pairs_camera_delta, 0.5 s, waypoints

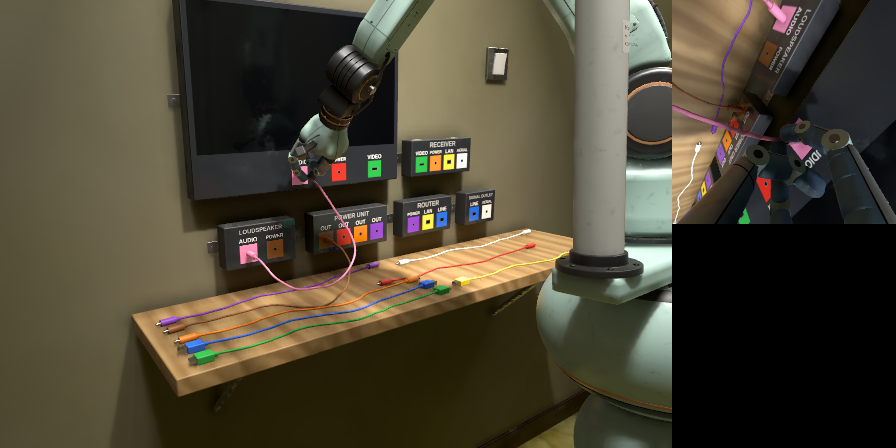R -58 -98 1034, -35 63 69, -43 -77 48, 16, tips 0 29 102, 9 -1 141, -10 -1 141. Base. Camera 1171, -1 -98 -22

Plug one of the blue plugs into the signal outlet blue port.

position x=+0 y=+0 z=+0 grip=+24 thumb thumb_x=+0 thumb_y=+0 thumb_z=+0 index index_x=+15 index_y=+14 index_z=+5 middle middle_x=-14 middle_y=+14 middle_z=+5 | base forward=+0 left=+0 turn_left=+0.0
